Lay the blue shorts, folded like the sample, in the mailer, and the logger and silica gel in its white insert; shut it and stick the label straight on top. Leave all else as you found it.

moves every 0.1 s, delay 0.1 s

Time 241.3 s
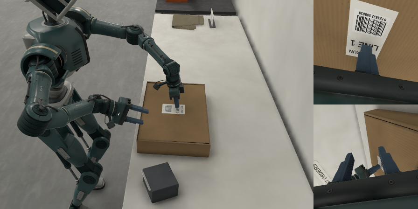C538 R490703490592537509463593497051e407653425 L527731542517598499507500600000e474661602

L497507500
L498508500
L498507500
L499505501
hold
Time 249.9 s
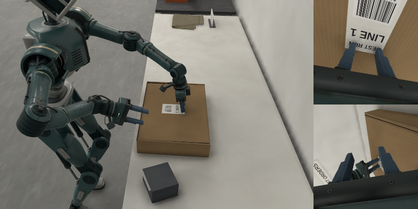C538 R490703490593536509464593497054e406654425 L535733541517599499507500600041e470665591

R500497495500500497500 L499489502
R500498494 L498489502
R500497493500500498500 L498488502
R500497493500500497507 L497487502500499500507e503488509
R500498493 L497488502499498499500
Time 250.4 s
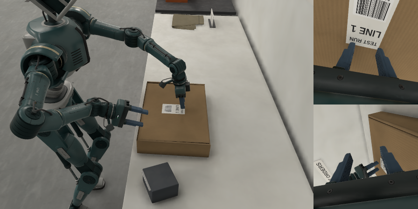C538 R490702486594532508468595497057e401655424 L534727542517599499507500600044e472661595

R500498493501500499504 L497488504498497499505
R500497493501500498500 L495487505497496499500
R500497492500501498504 L493486507497496499506
R500497492 L492486509497496499500
R500497491500500499504 L491486510497496500505
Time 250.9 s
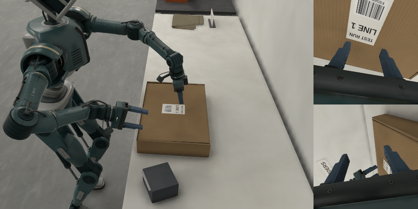C538 R490700482596528508472596498072e396655423 L532720544519598496501504600062e474655605

R500497491500500498500 L490486511497497500500
R500497491500501498504 L489485512498497499505
R500496492 L488484514498496499500
R499496491500500499505 L488484515497496499506
R499497491500500498500 L487484515497496500500e497487525
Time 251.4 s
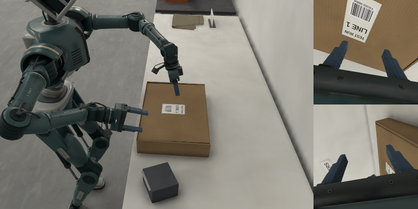C538 R490698478596526507474597498080e390655423 L526712551521597493494509599072e475650619

R500497491500500498504 L487485515498496500505
R501496491 L487485516498496499500
R500496491500501499504 L487485516497496499506
R500496492500501498500e494498499 L487485516497496500500
R500497491501501498504e494497500 L487486516498496500505
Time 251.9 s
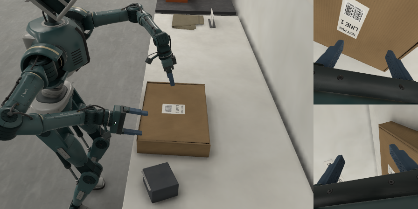C538 R490696473597523507477597498093e384656424 L519703560524596489486514598089e473644633

R500498492 L487487516498496499500
R500497493500500499504 L487487515497497499506
R500497493500500498500 L488488514497497499500
R500497493500500498504 L489489514498496499505
R500498493 L490490513498496500500
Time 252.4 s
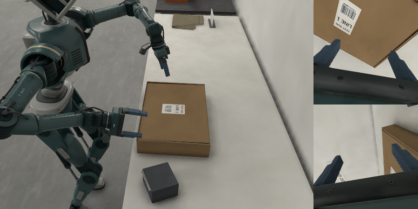C538 R490695468598520506480598499101e380655424 L512696568527595486480520596100e468641646

R500497494500501499505 L490490512497496500505
R500497496500501498500 L491492510497496499500
R500498497 L493494508498497499500
L496496504499498500500
R501500499
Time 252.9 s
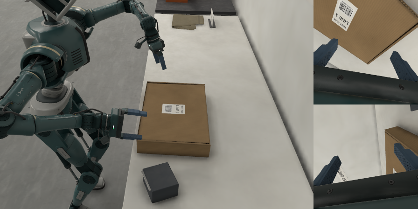C538 R490694466598518506482598499110e378655424 L507691574529594483473525593110e464640654

hold
R500500500
hold
hold
R499500500
hold
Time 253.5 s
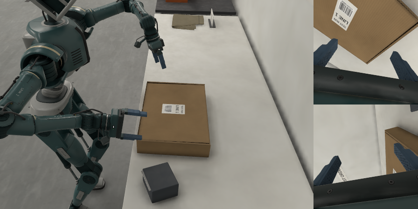C538 R490693465598518506482598499110e378655424 L506691575529594483472525593110e463639654

hold
hold
hold
hold
hold
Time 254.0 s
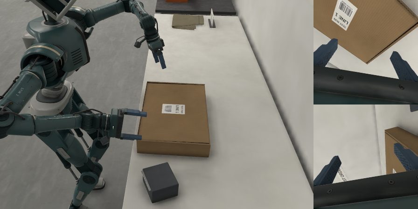C538 R490693465598518506482598499110e378655424 L506691575529594483472525593110e463639654

hold
hold
hold
hold
hold
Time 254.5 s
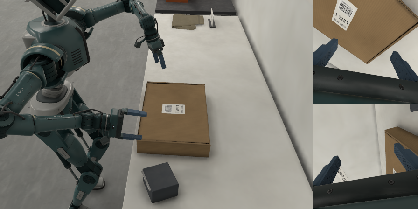C538 R490693465598518506482598499110e378655424 L506691575529594483472525593110e463639654

done
